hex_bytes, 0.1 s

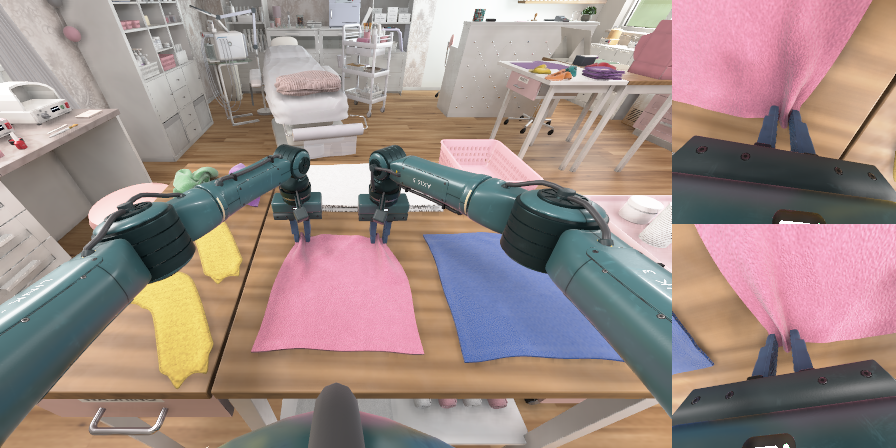R 109 464 498, 1 100 0, -100 1 0, 19. L -86 463 503, 3 100 -1, -100 3 0, 17. Base. Head 0 40. Camera 1279, 0 64 77, 100 0 0

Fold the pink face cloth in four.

7FE808801809818804EAD80B7F680B7F07FD7FEEB9800800800800800
